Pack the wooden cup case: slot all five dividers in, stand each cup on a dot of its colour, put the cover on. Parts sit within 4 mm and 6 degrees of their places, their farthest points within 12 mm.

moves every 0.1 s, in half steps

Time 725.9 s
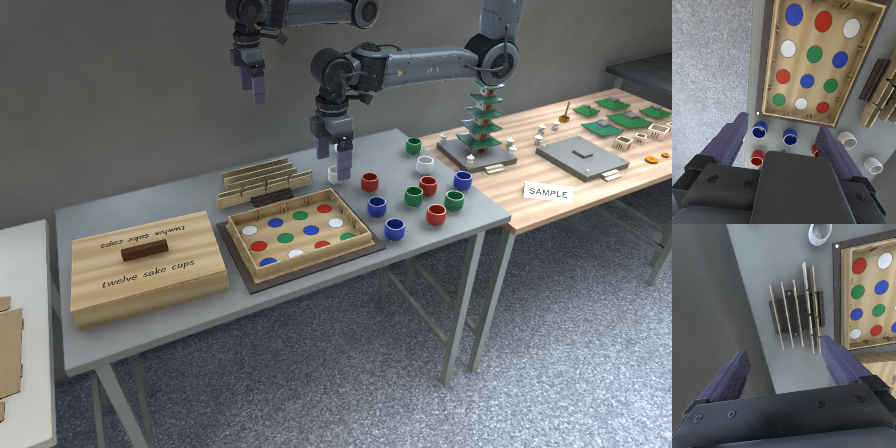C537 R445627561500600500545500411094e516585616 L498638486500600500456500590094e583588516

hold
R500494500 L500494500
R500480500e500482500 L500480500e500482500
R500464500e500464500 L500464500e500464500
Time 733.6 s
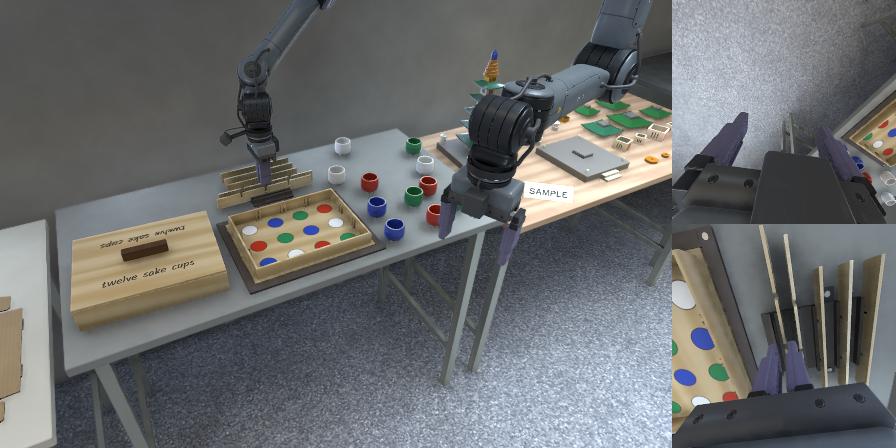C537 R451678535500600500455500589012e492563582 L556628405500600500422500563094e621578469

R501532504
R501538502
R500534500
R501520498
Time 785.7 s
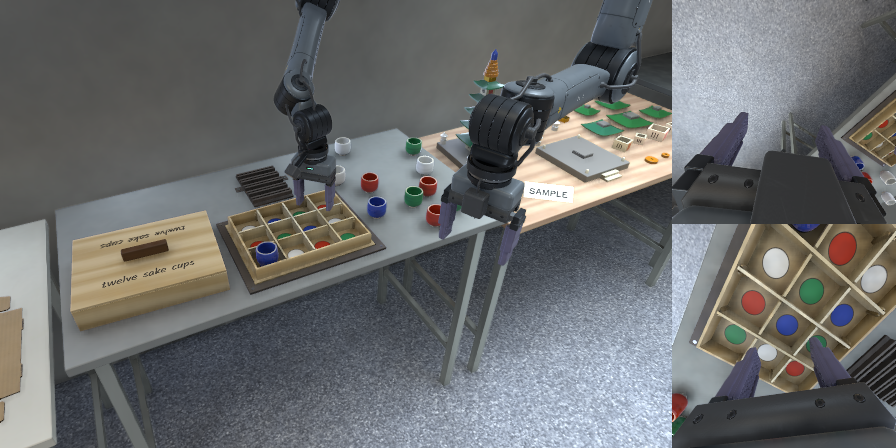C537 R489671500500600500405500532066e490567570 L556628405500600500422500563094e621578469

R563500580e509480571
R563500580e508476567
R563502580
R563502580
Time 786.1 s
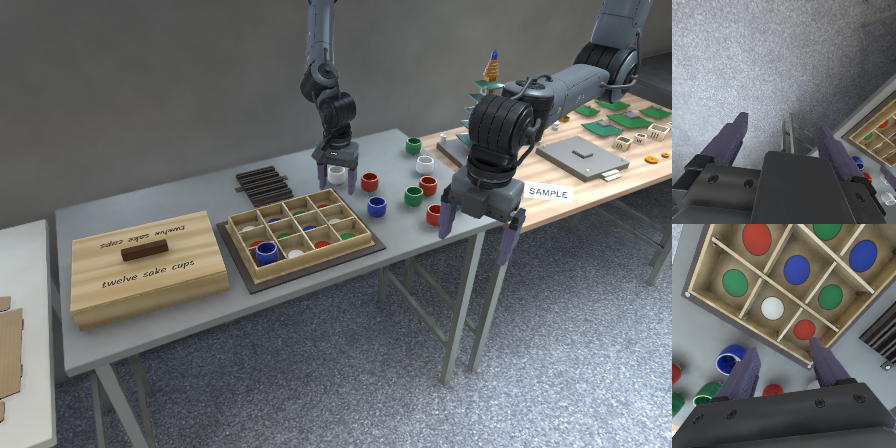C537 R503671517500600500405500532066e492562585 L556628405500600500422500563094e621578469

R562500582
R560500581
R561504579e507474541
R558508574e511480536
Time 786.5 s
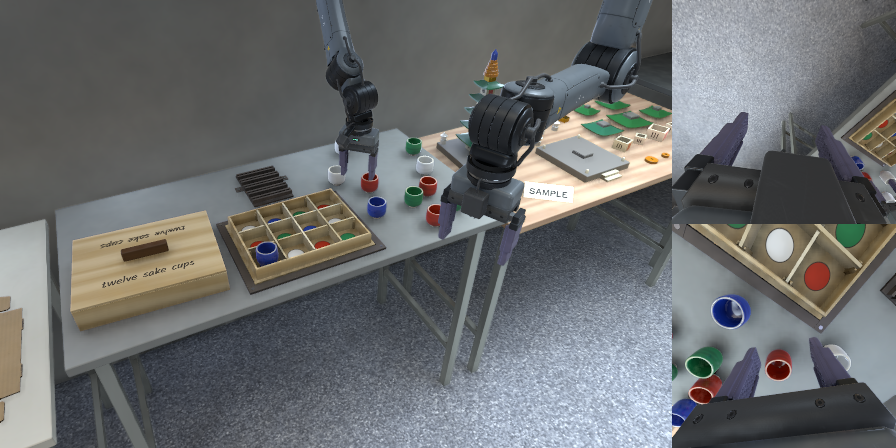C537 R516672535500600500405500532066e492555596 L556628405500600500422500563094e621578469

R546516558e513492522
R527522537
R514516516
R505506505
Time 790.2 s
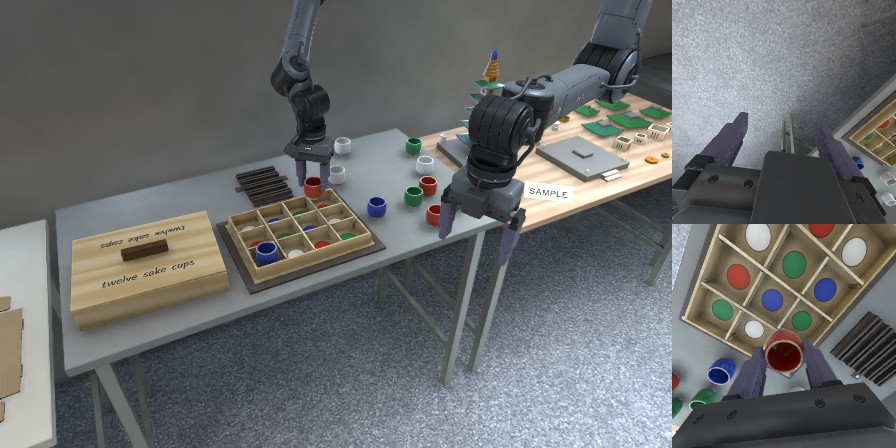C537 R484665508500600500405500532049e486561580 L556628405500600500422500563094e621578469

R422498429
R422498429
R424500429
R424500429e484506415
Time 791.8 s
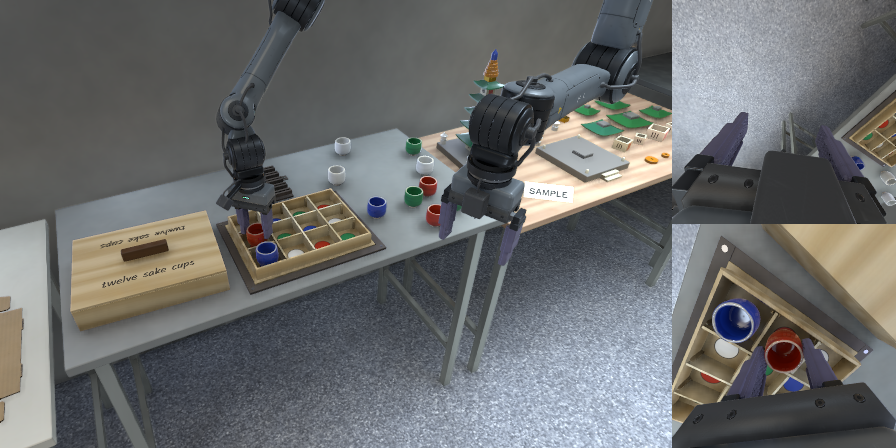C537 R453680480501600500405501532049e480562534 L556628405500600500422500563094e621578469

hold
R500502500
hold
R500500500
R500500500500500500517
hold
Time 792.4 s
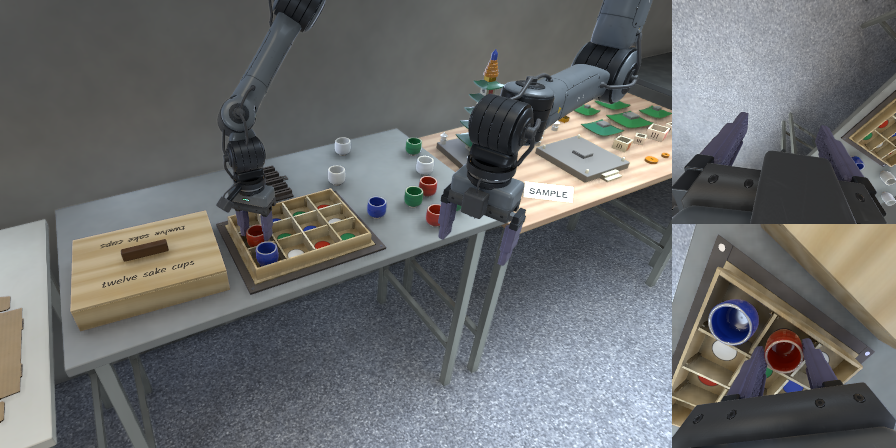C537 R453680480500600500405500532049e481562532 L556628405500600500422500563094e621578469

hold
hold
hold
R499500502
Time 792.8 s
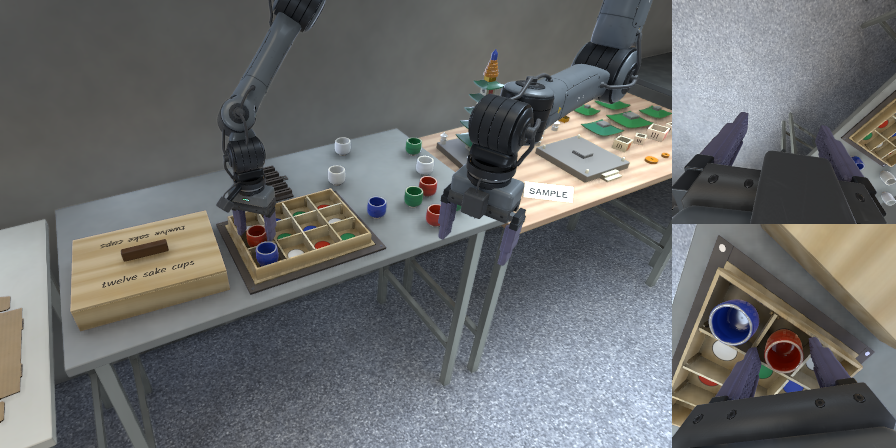C537 R453680480500600500405500532066e481562532 L556628405500600500422500563094e621578469

R499496502
R500482500
R503466503
R516460525
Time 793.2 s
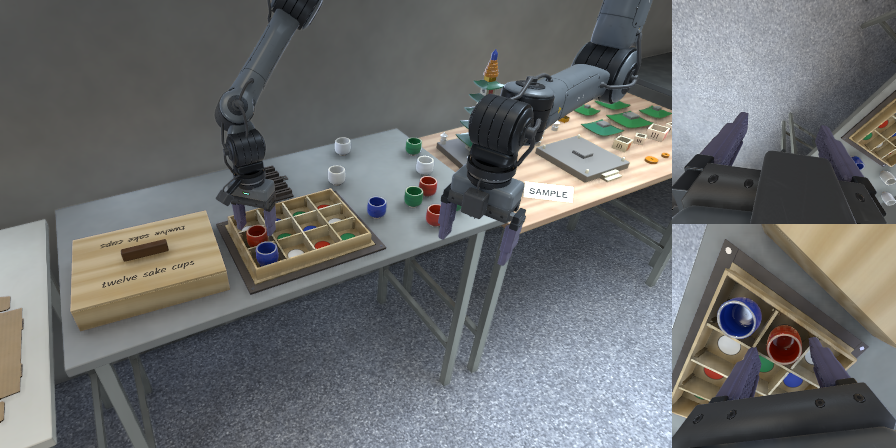C537 R453675480500600500405500532066e479562537 L556628405500600500422500563094e621578469

R531466552
R544480574e508508604
R552494581500500500500
R555500586
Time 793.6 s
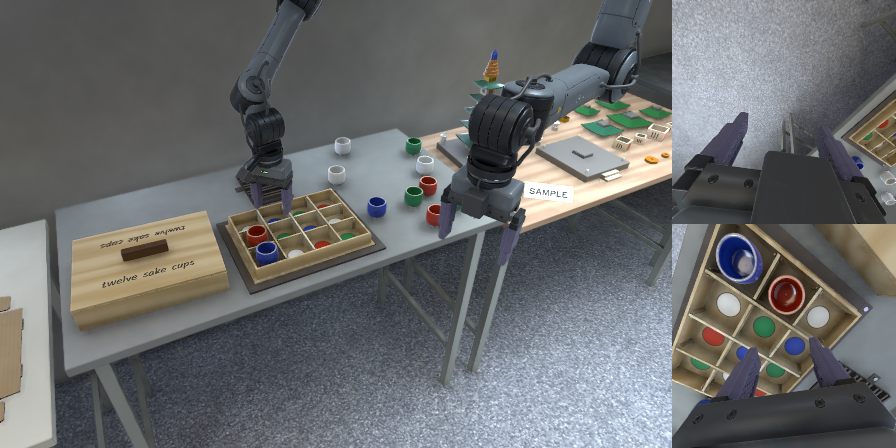C537 R463671496500600500405500532066e480564558 L556628405500600500422500563094e621578469

R553502585
R551502585
R554502583
R554500583e514478577
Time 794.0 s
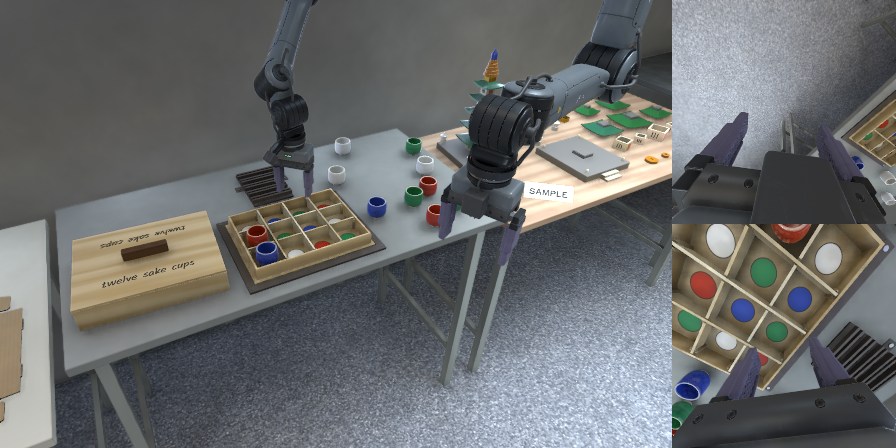C537 R475671515500600500405500532066e482560577 L556628405500600500422500563094e621578469

R554500583
R554500583
R552500583
R552502583
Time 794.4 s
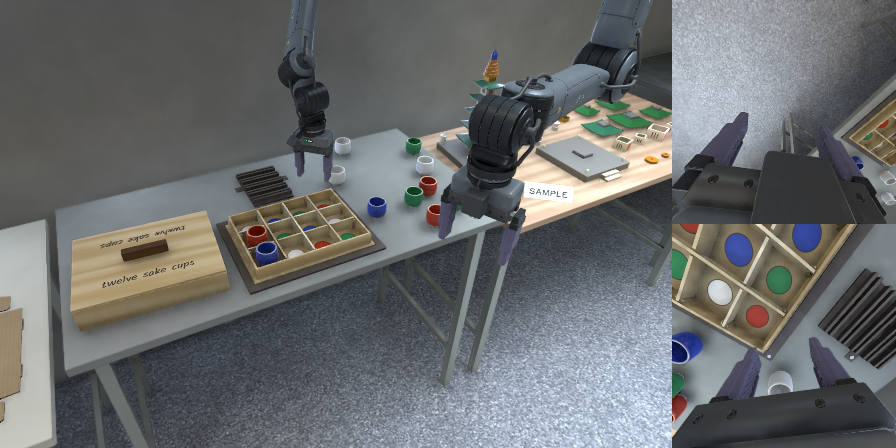C537 R487671533500600500405500532066e484553592 L556628405500600500422500563094e621578469

R554502583
R554504583
R549508578e513474541
R537516560
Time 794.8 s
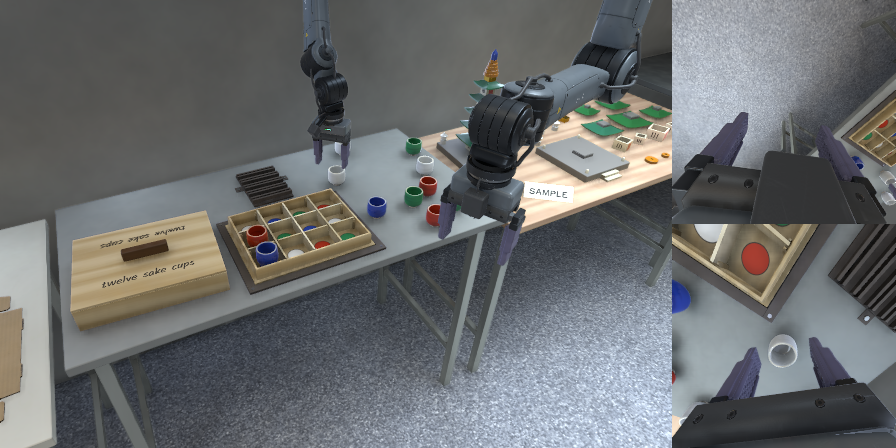C537 R498673551500600500405500532066e486546602 L556628406500600500422500563094e621578469

R525522538
R510516517
hold
hold
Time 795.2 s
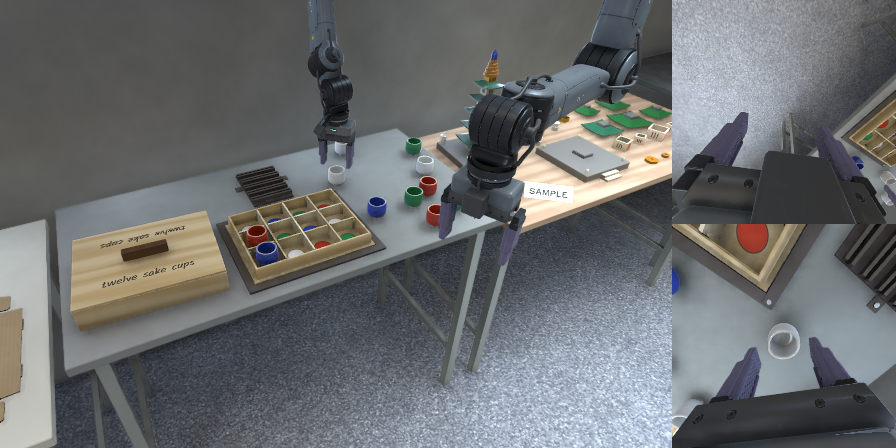C537 R500675554500600500405500532066e488546603 L556628405500600500422500563094e621578469

hold
R501516498
R501530498
R502534499
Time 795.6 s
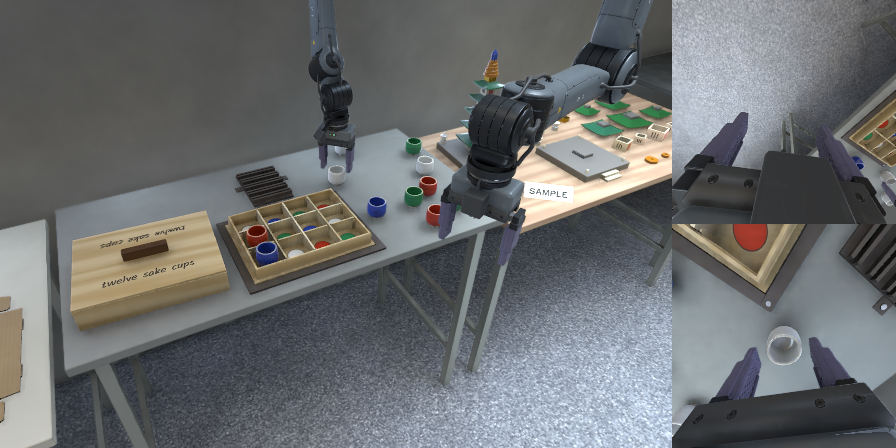C537 R501680554500600500405500532066e489548602 L556628405500600500422500563094e621578469

R502530501
R500518500
hold
hold
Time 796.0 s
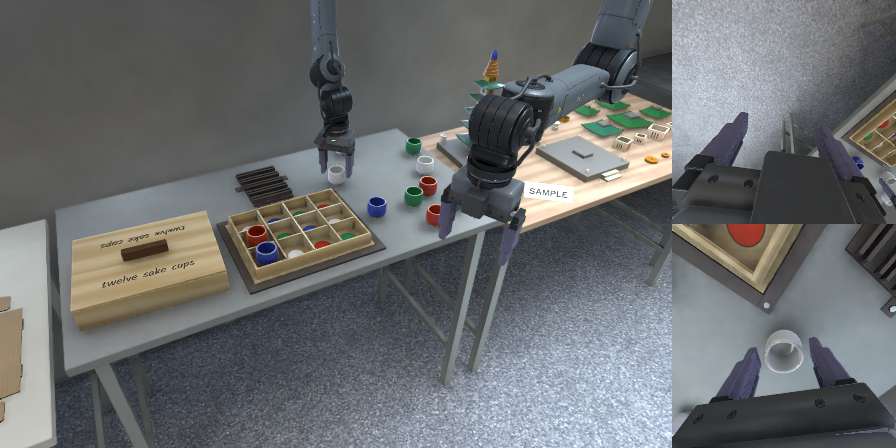C537 R500683554500600500405500532066e491551600 L556628405500600500422500563094e621578469

R502500501
R502500501500500500460
R500500500500500500460
R500500500500500500460
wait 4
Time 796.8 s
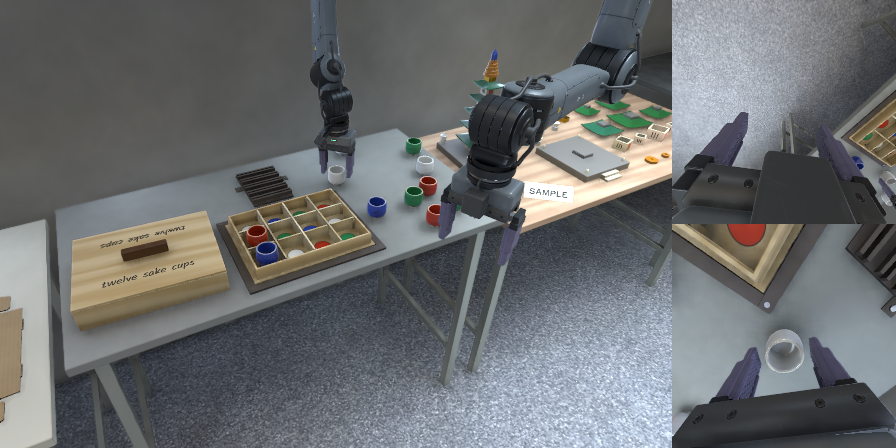C537 R501683554500600500405500532066e491551600 L556628405500600500422500563094e621578469

hold
R500500500500500500460
R500500500500500500460
R500496500500500500490
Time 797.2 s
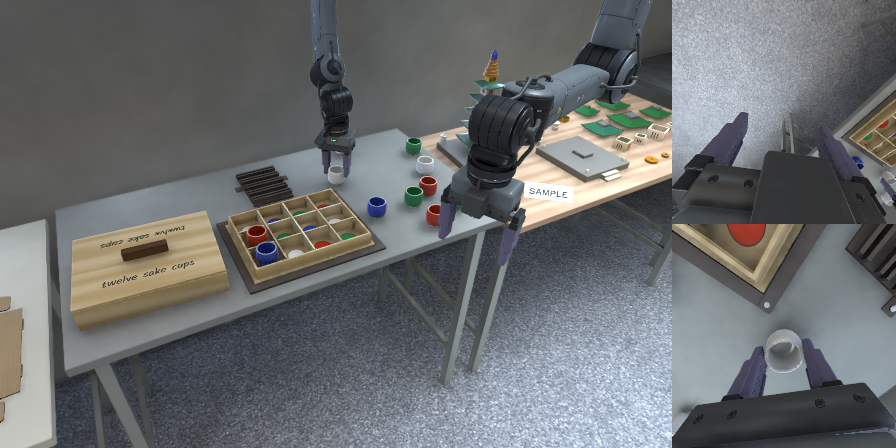C537 R501683554500600500405500532049e491551600 L556628405500600500422500563094e621578469

R500478500500500500490
R498456499500500500490
R494434498
R490424491
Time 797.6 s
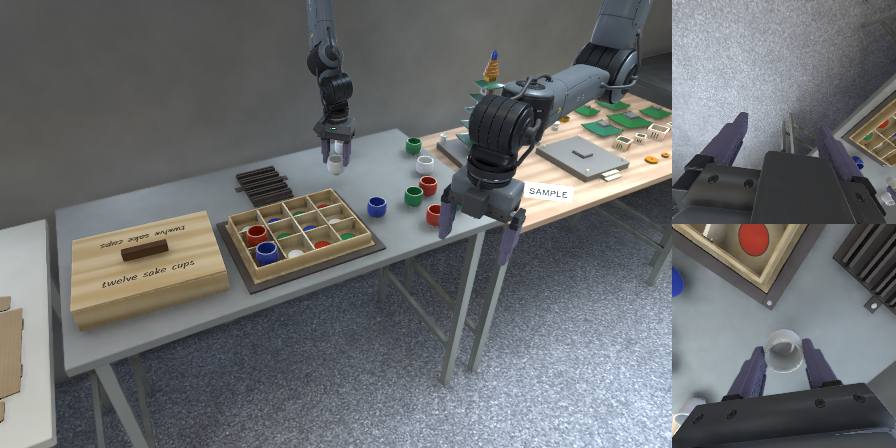C537 R500672554500600500405500532049e487545604 L556628405500600500422500563094e621578469

R470440467
R446466439e484502483
R434486425
R431496427
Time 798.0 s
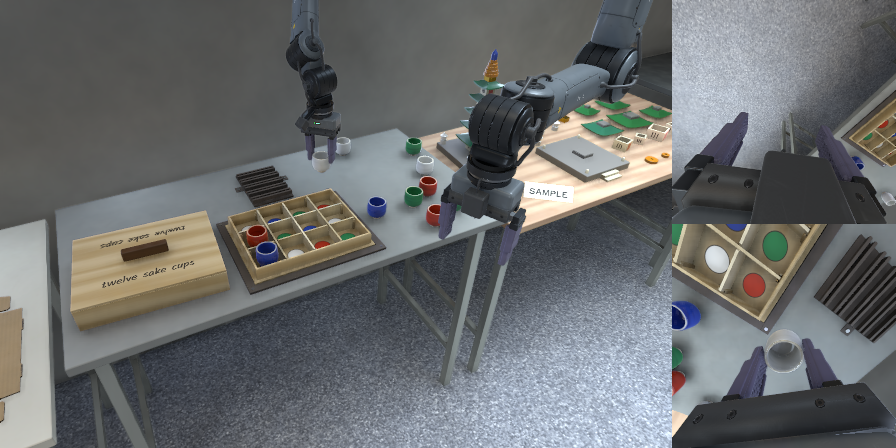C537 R488665541500600500405500532049e482544601 L556628405500600500422500563094e621578469

R429500426
R430500424
R432500425
R432498425
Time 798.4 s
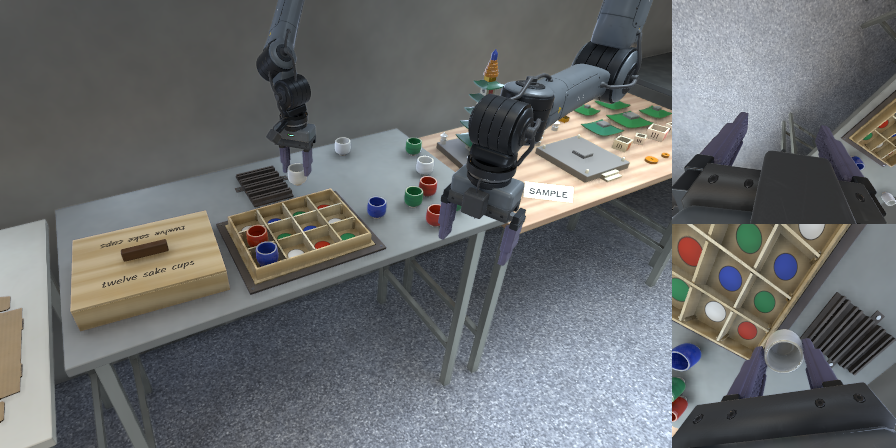C537 R473665525500600500405500532049e479551589 L556628405500600500422500563094e621578469

R432498425e492532433
R432500425e493530429
R433500427e488524424
R431500427
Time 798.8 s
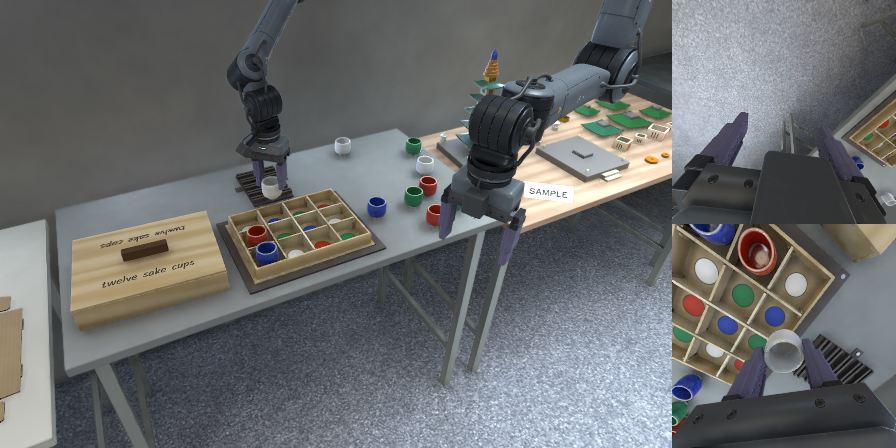C537 R458665508500600500405500532049e476557574 L556628405500600500422500563094e621578469

R431504427
R436512430
R456524450
R474532474
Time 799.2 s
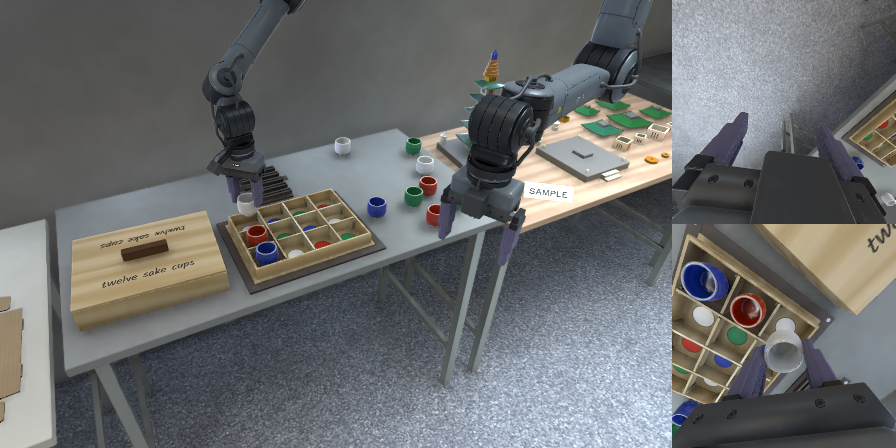C537 R446669496501600500405500532049e473559555 L556628405500600500422500563094e621578469

R490522493
R497506497
hold
hold
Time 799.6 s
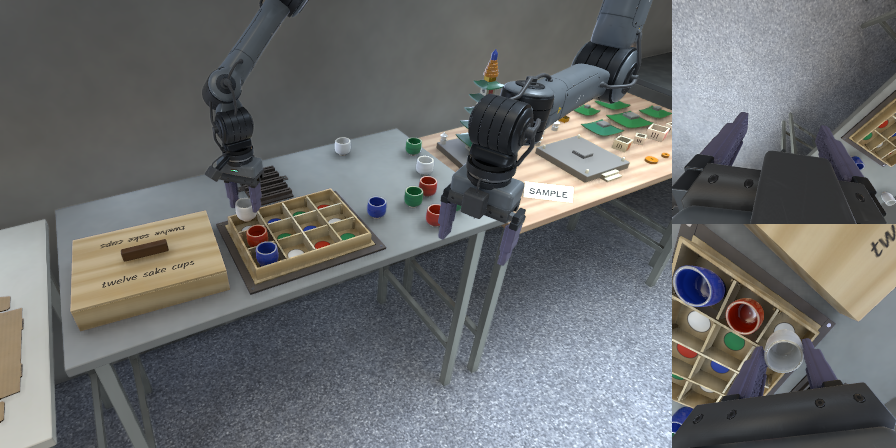C537 R445671495500600500405500532049e474559551 L556628405500600500422500563094e621578469

R499530502
R499554504
R502548501
R500526500
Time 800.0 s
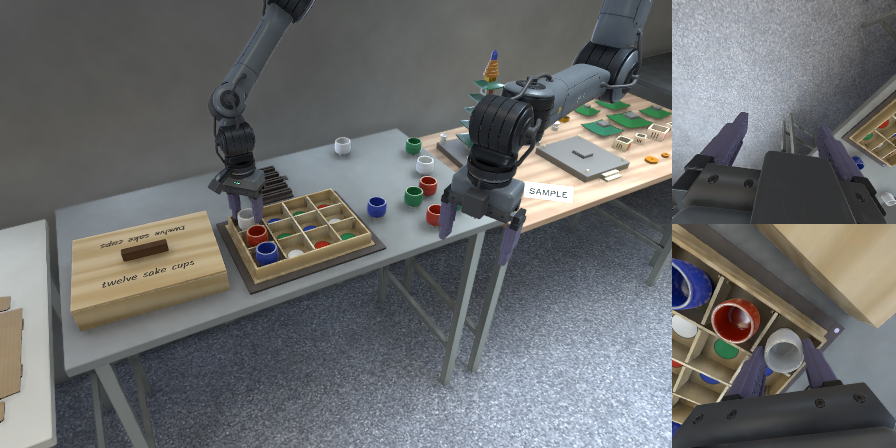C537 R445680495500600500405500532049e476561545 L556628405500600500422500563094e621578469

R498510499
hold
hold
R500500500502500501517
hold
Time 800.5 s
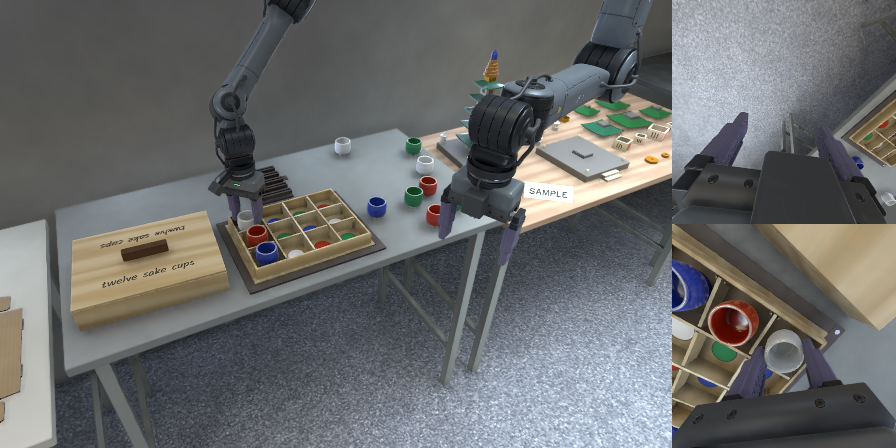C537 R445681495500600501405500532049e476561543 L556628405500600500422500563094e621578469

R500502500500500500500
hold
hold
R500498500
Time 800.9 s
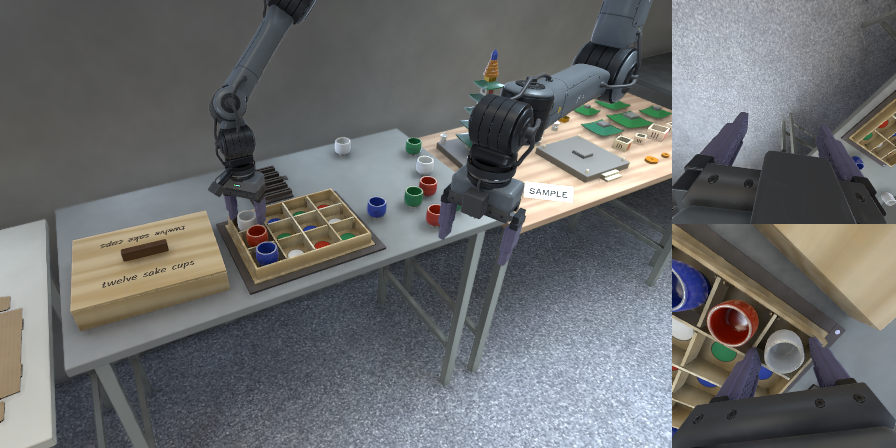C537 R445681495500600501405500532066e476561543 L556628405500600500422500563094e621578469

R500496500
R499480502
R503464505
R517460530e496498576
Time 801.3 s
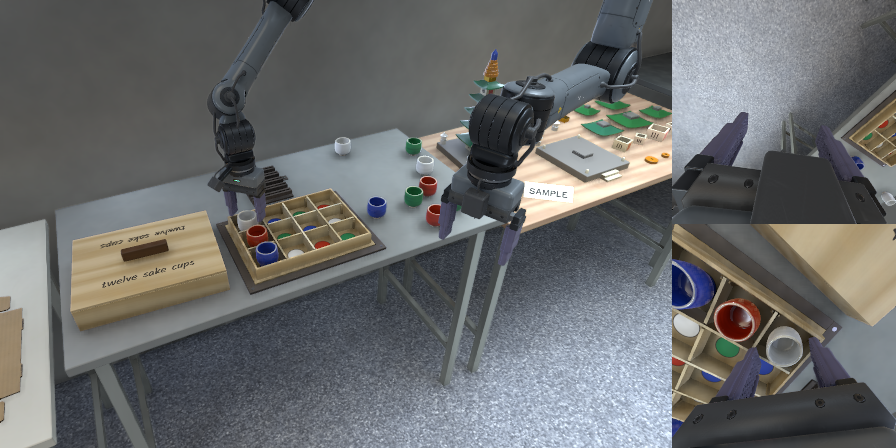C537 R445677496500600501405500532066e475560548 L556628405500600500422500563094e621578469

R534464557
R546480581
R550492589
R555500592
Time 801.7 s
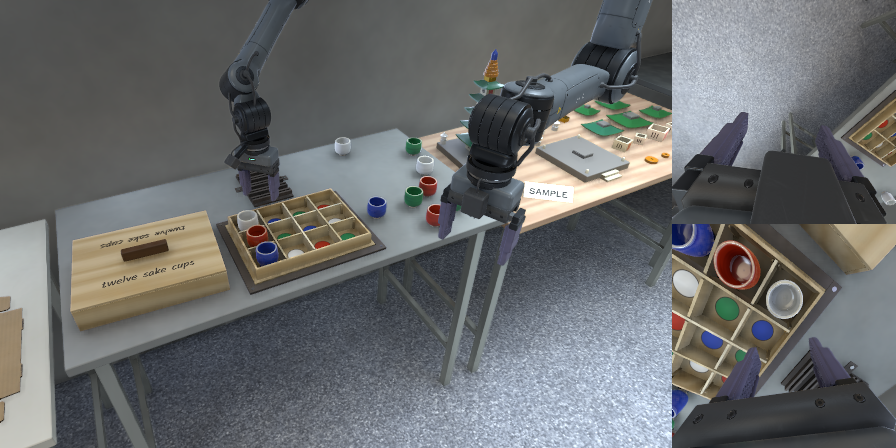C537 R454671511500600501405499532066e476558570 L556628405500600500422500563094e621578469

R555502594
R553502594e516472583
R553500592
R553500592
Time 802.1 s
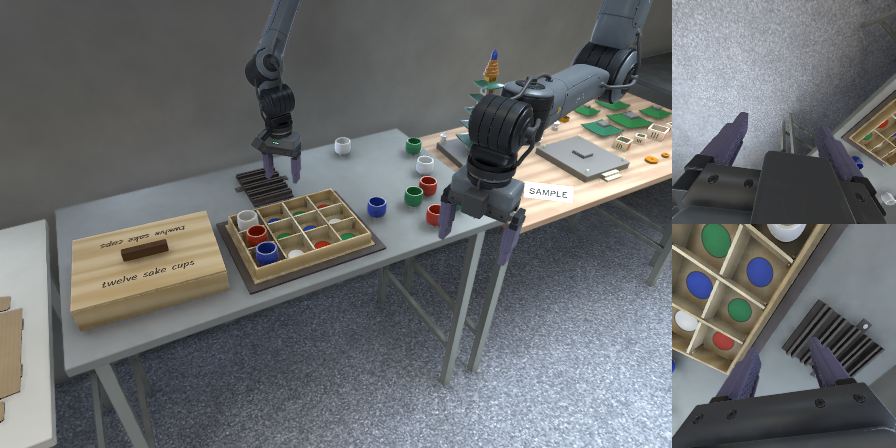C537 R466671532500600501405500532066e479552588 L556628405500600500422500563094e621578469

R551500591
R553502592
R555502592
R551500591
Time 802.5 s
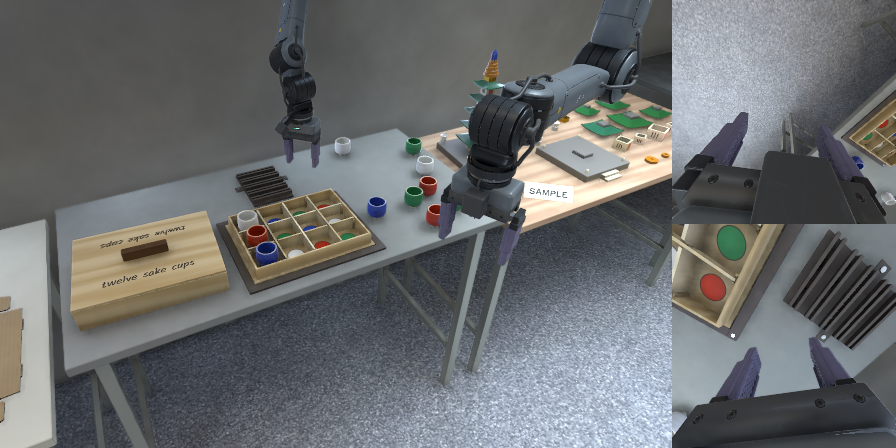C537 R478672552500600501405500532066e480542601 L556628405500600500422500563094e621578469

R551500591e513462543
R553500594
R555502592
R551500591
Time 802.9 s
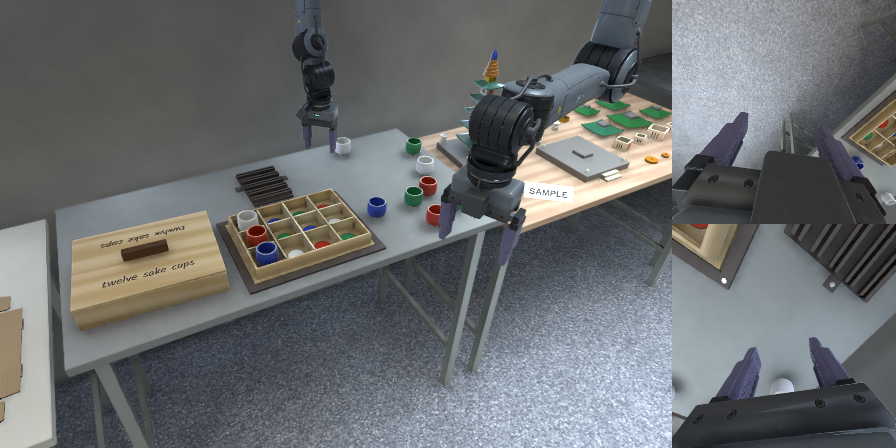C537 R490672572500600501405500532066e483535609 L556628405500600500422500563094e621578469

R553500592
R553502592
R550506589
R539516569
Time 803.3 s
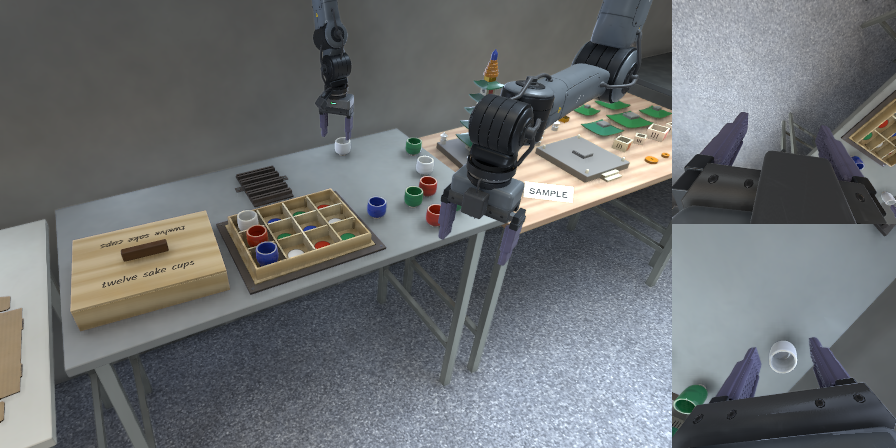C537 R502672592500600500405500532066e486531614 L556628405500600500422500563094e621578469

R527524545
R513518520
hold
hold
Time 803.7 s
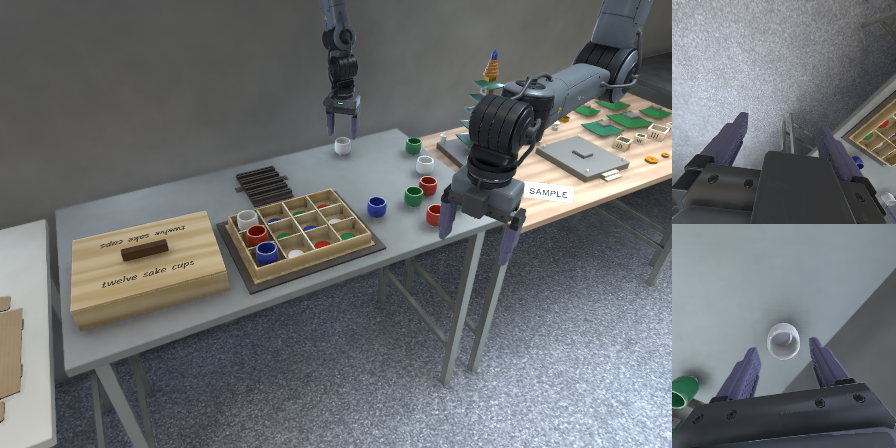C537 R505675598500600500405500532066e490533615 L556628405500600500422500563094e621578469

hold
R502516499
R501532498
R501534498
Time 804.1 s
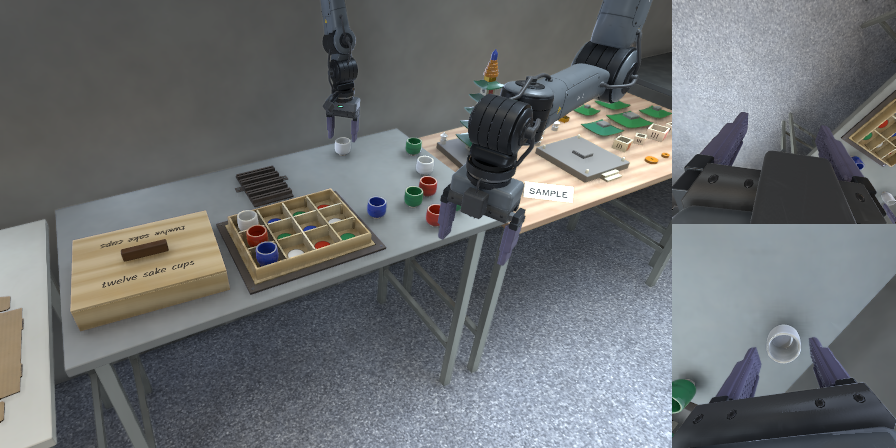C537 R506679598500600500405500532066e492536614 L556628405500600500422500563094e621578469

R500530500
R500518500
hold
hold
hold
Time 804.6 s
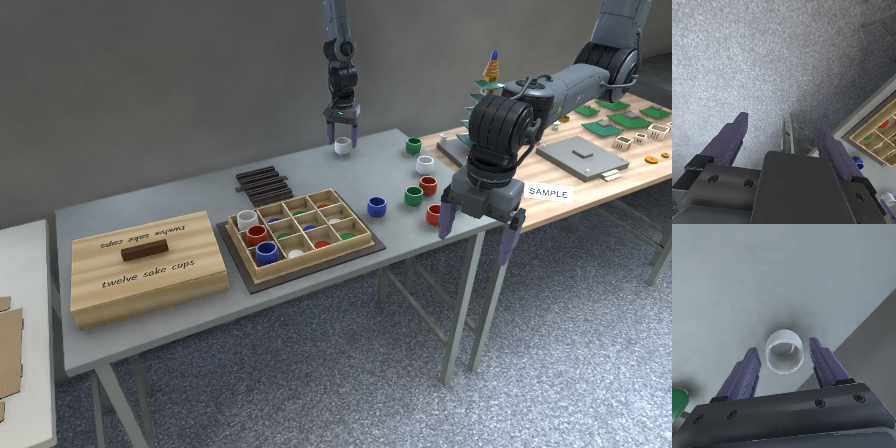C537 R506683598500600500405500532066e494539612 L556628405500600500422500563094e621578469

hold
R500500500500500500460
R500500500500500500460
R500500500500500500460
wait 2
R500500500500500500460
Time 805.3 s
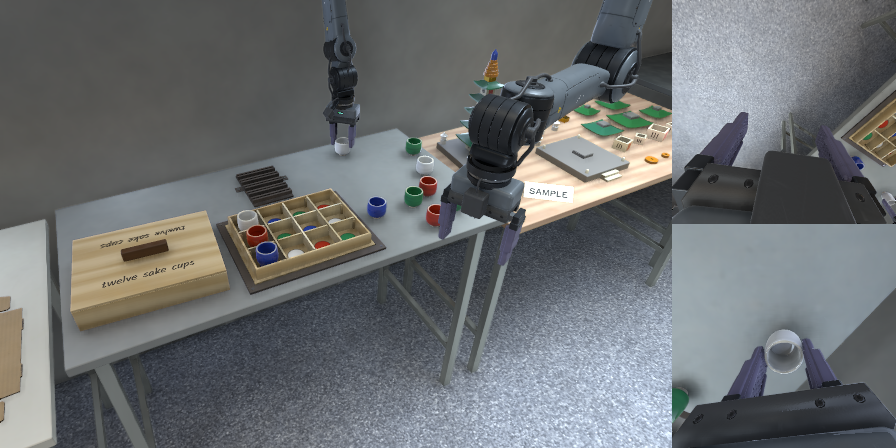C537 R506683598500600500405500532048e494539612 L556628405500600500422500563094e621578469

R500500500500500500490
R500500500500500500490
R500488500500500500490
R500468500
R498444499e472454517
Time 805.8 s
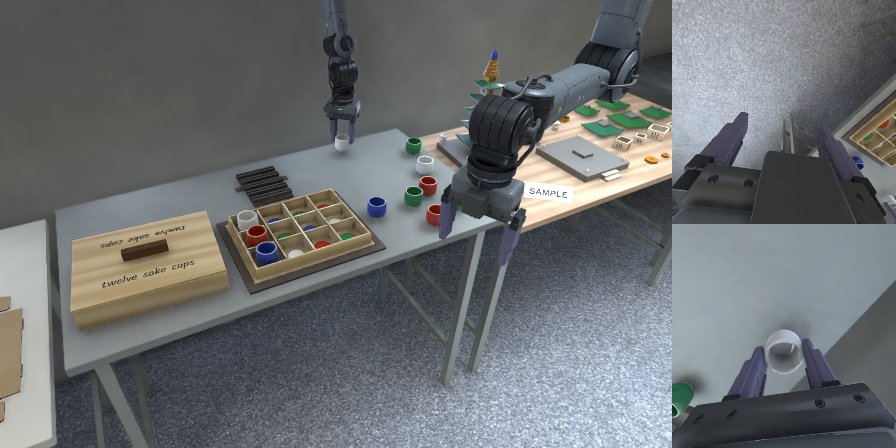C537 R506678598500600501405500532048e492537613 L556628405500600500422500563094e621578469

R498424493e462436518
R494430469
R485454434
R478478407
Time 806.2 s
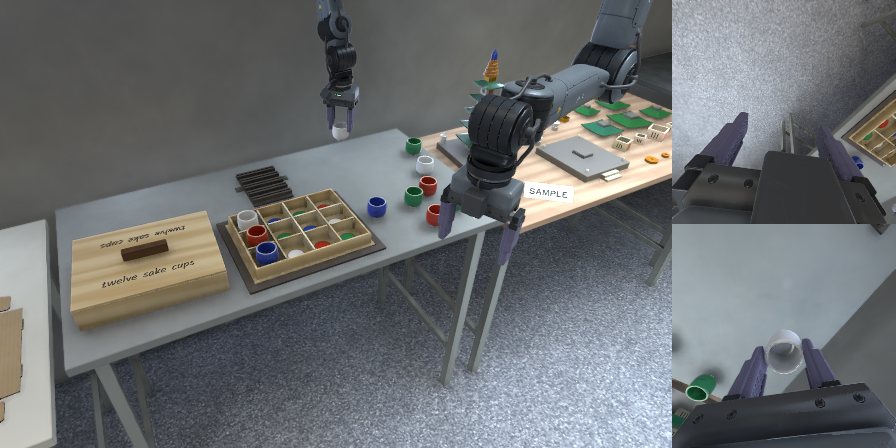C537 R503665588500600501405500532048e484526615 L556628405500600500422500563094e621578469

R477492398
R478498398
R478500398
R477500398
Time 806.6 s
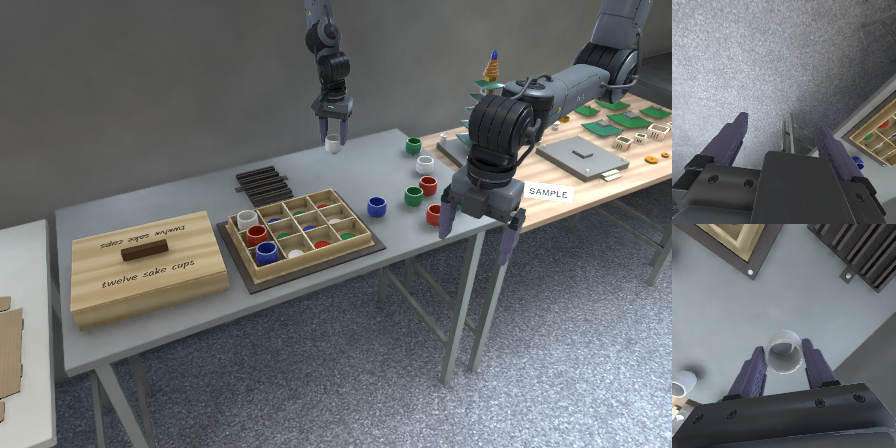C537 R498665566500600501405500532048e482532611 L556628405500600500422500563094e621578469

R477500398
R478500398
R478500398e512554464
R477500398e514556458
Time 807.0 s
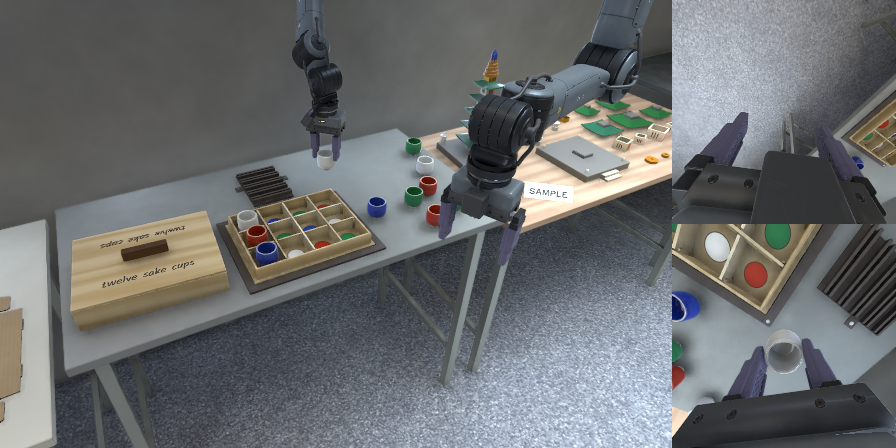C537 R493665543500600500405500532048e484543603 L556628405500600500422500563094e621578469

R478500398e512556449
R477500398e510554443
R476500400e508554436
R476498400e507550429
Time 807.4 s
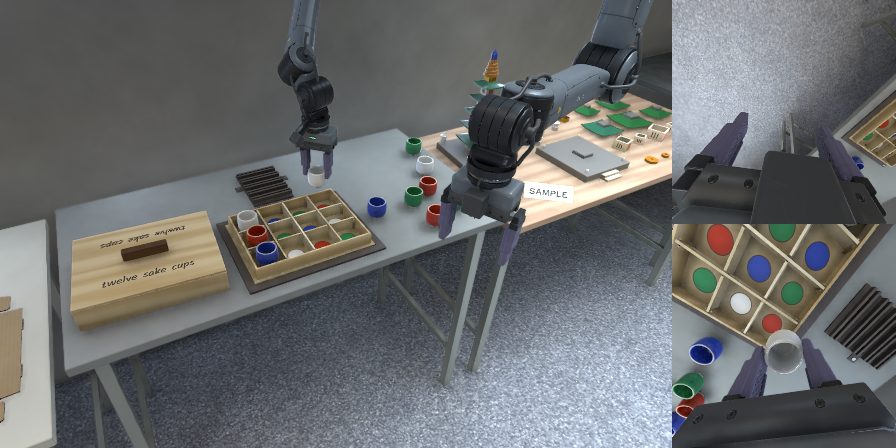C537 R487665521500600500405500532048e486555590 L556628405500600500422500563094e621578469

R478498398e507546423
R478500398e506542419
R478500398
R477498398
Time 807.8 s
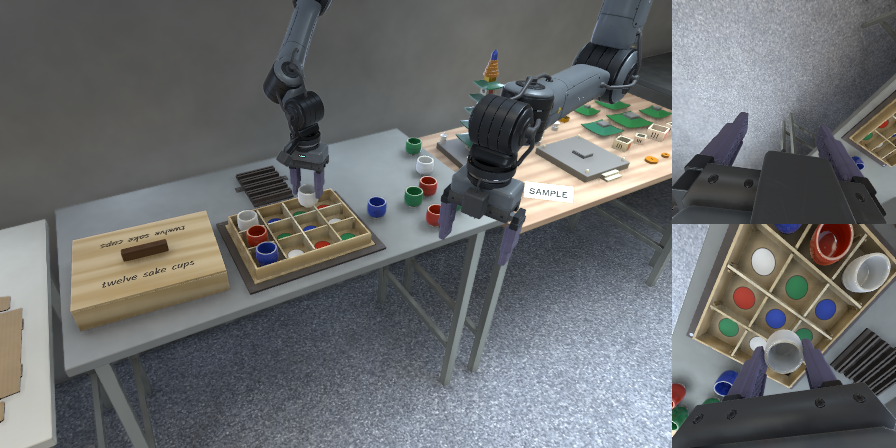C537 R482665498500600501405500532048e487565572 L556628405500600500422500563094e621578469

R477498398
R478502400
R480508401
R484518417
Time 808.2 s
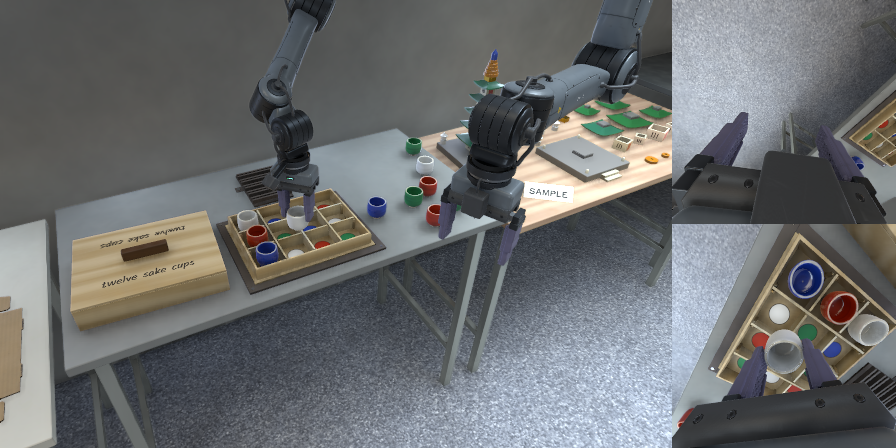C537 R477666476500600501405500532048e486568550 L556628405500600500422500563094e621578469

R488530447e509502438
R494530478
R498516493
hold
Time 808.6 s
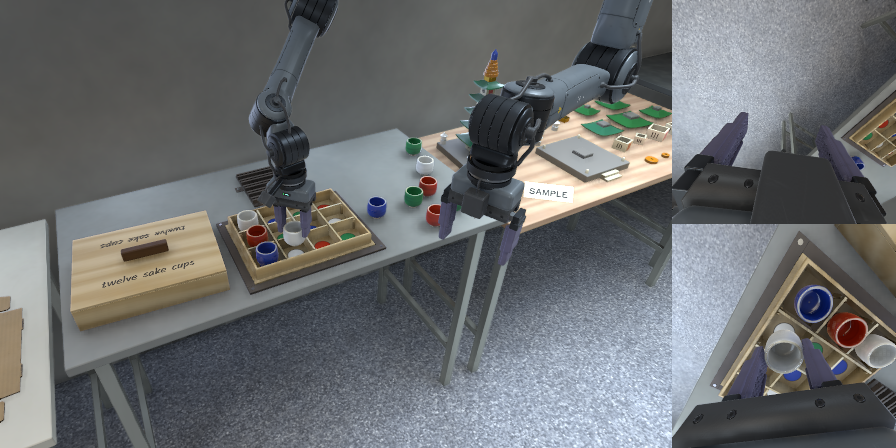C537 R476671471500600501405500532048e487568541 L556628405500600500422500563094e621578469

hold
hold
hold
R499528502
R501554504
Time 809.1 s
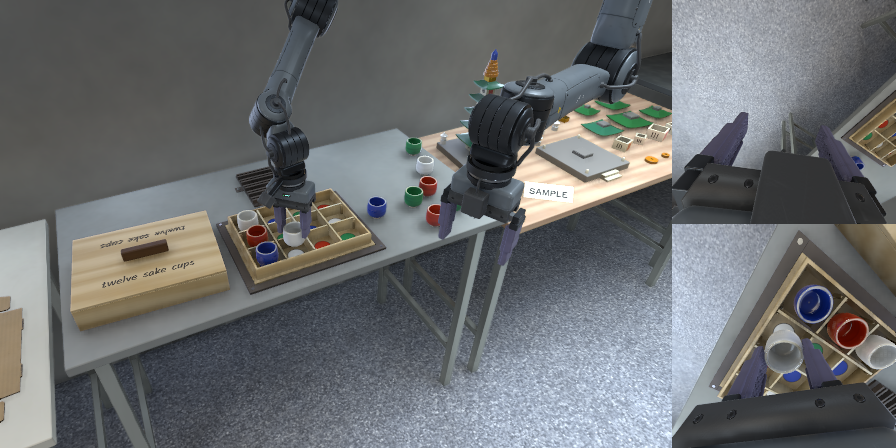C537 R476674472500600501405500532048e488568540 L556628405500600500422500563094e621578469

R501546502498500499500
R500526500
hold
R501502498
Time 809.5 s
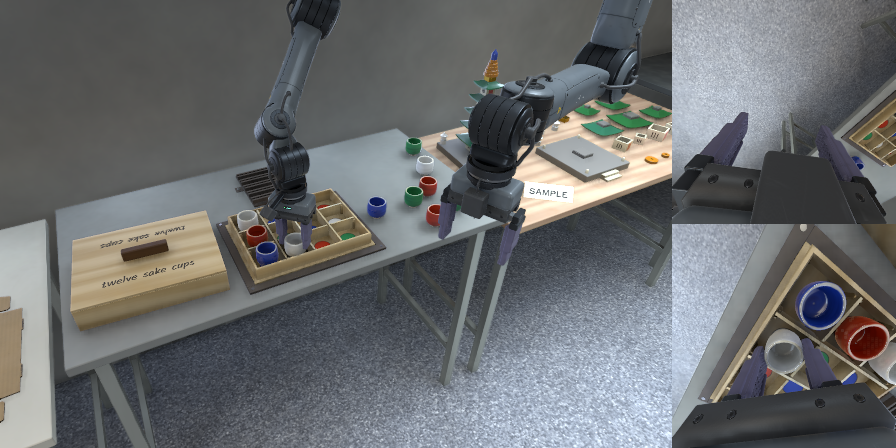C537 R476681472500600500405500532048e489568536 L556628405500600500422500563094e621578469

hold
hold
R500502500500500500518
hold
hold
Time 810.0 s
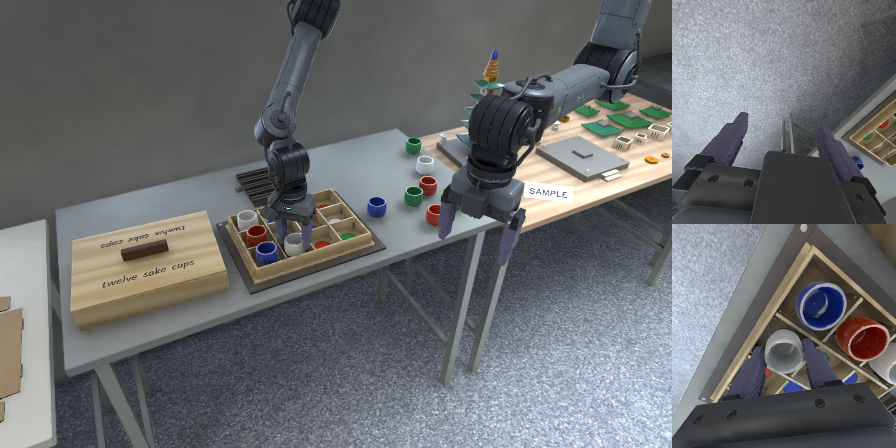C537 R476681472500600500405500532057e489568536 L556628405500600500422500563094e621578469

hold
hold
hold
R500488500
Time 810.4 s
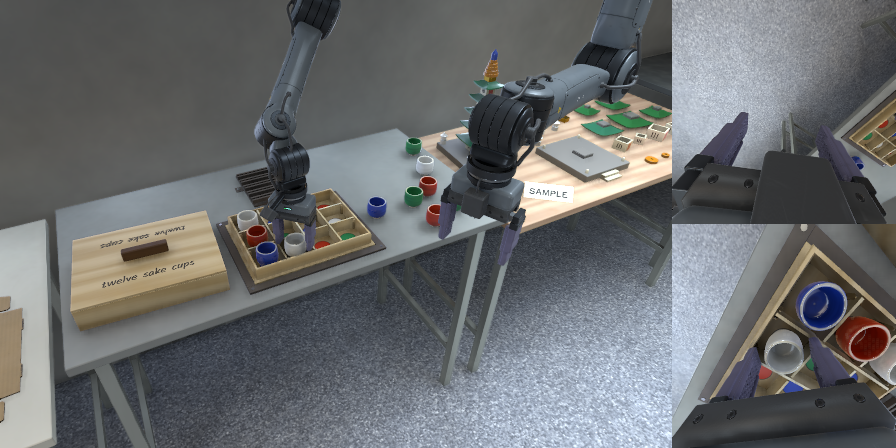C537 R476681472500600500405500532066e489568536 L556628405500600500422500563094e621578469

R500470500
R514460510
R539460530
R564470547e516512575
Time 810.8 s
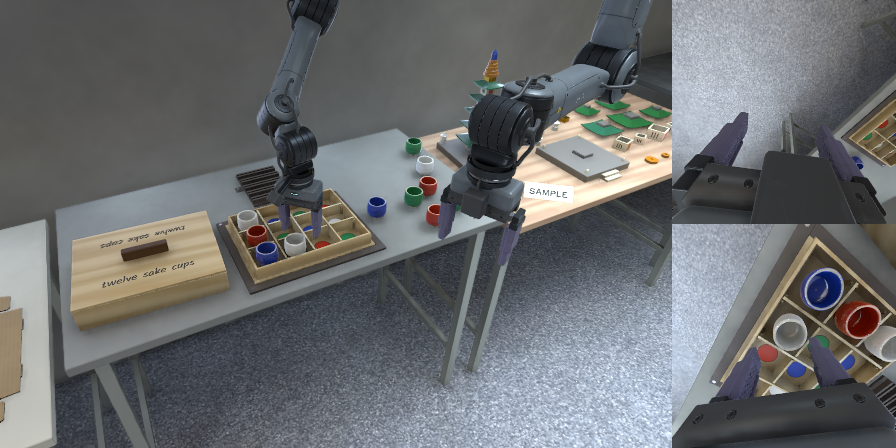C537 R482672476500600500405500532066e488569544 L556628405500600500422500563094e621578469

R578486557e524512577
R585498561e525508573
R587502562
R587502562
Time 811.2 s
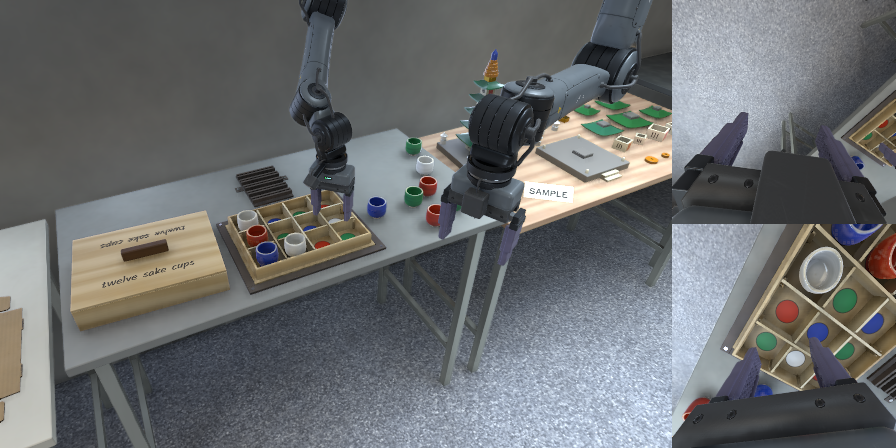C537 R500671489500600500405500532066e493570560 L556628405500600500422500563094e621578469

R587500562
R587500562
R585502561e515492552
R585502561
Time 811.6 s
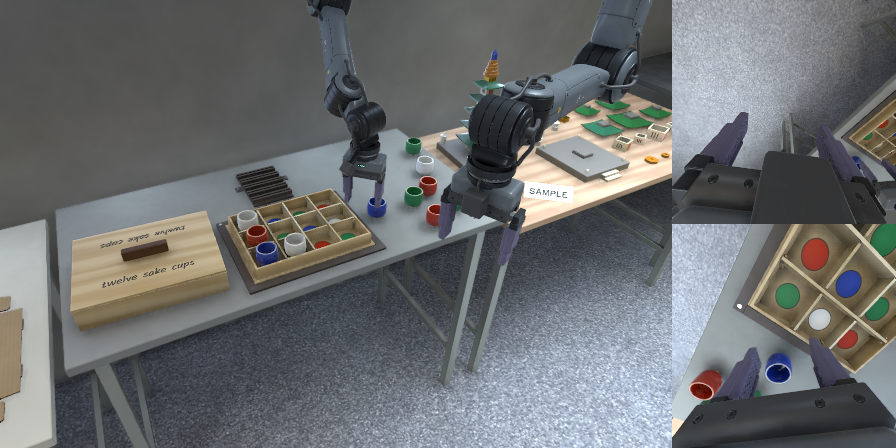C537 R519671502500600500405500532066e496569572 L556628405500600500422500563094e621578469

R585500561
R583500560
R584500563
R585502561
